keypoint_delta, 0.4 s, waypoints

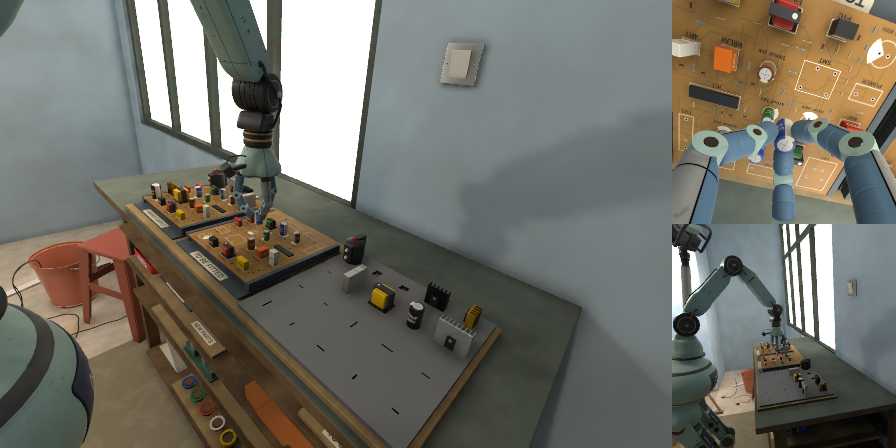R -147 296 666, 0 100 0, -54 0 84, 15, tips 0 -14 146, 14 8 146, -14 7 146. Base. Camera 1197, 4 42 91, 100 -9 0

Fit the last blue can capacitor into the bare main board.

R481527528495501514504500485t500503499i496497498m503498499 B499500500
